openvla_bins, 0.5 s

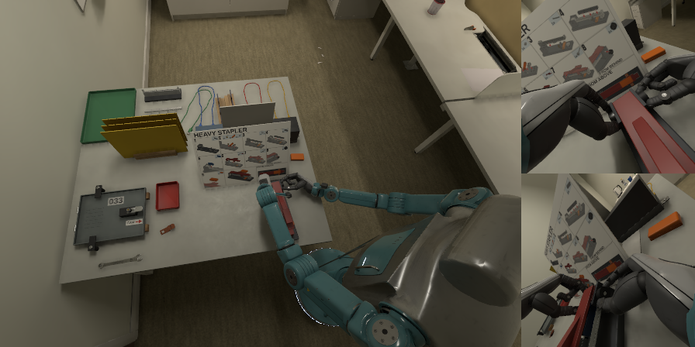R 108 49 1151, -96 22 -16, -27 -74 61, 11, tips 11 27 124, 16 63 125, 6 45 69. L 31 67 1135, 11 38 92, 27 88 -40, 8, tips 17 -31 124, 17 -63 125, 7 -45 63. Base. Camera 1966, 5 -42 -91

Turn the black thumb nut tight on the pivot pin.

128 128 128 128 128 128 43 127 127 128 128 130 128 128 127 131 128 128 128 128 128 128 0 128 128 128 128 128 128 128 128 128 128 128 128
